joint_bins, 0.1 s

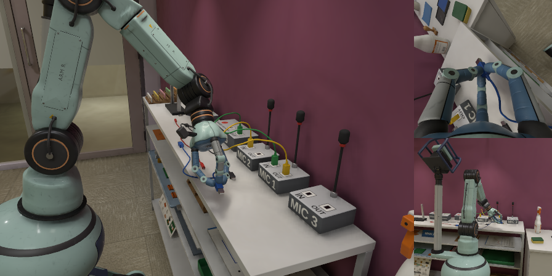R joints 4 0 128 -56 52 -59, 333 -188 78, 2 -67 -75, -9 74 -66, 8, tips 0 -8 142, 13 3 144, -14 4 144. Torso joints 156. Base. Camera 113 -781 424, 29 89 -35, 95 -31 0

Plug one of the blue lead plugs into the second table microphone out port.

125 123 124 149 132 112 0 128 128 128 128 128 128 128 128 128 128 128 128 128
